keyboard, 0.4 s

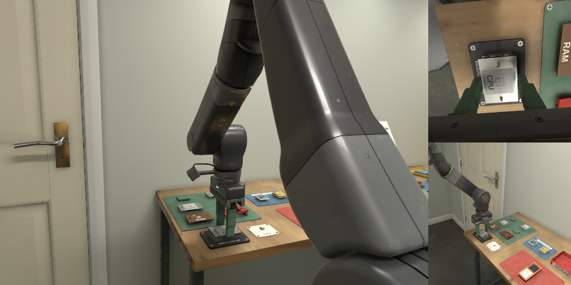R 38 325 649, 0 100 0, -37 0 93, 49. Camera 1177, 1 17 99, 100 -3 0

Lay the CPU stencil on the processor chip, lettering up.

> z15
